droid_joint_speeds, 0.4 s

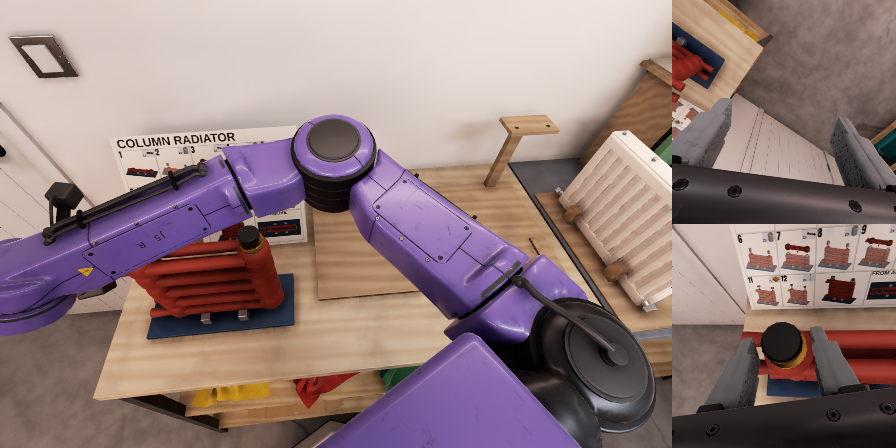R joints 101 -5 83 83 19 117 64, 539 96 272, 67 -21 -71, -29 -96 1, 50. L joints 169 2 -19 87 33 -100 12, 469 372 460, 0 0 -100, 0 100 0, 94. Torso joints 836. Base. Head -33 52. Camera 113 -41 696, 52 -34 -78, -54 -84 0

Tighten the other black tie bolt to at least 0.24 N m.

[-0.17, 0.34, 0.30, 0.18, 0.31, -0.37, -0.55, 0.47, 0.00, -0.01, 0.01, -0.01, 0.01, -0.01, 0.01, 0.00, -0.003, 0.000, 0.000, 0.000, 0.00, 0.00]
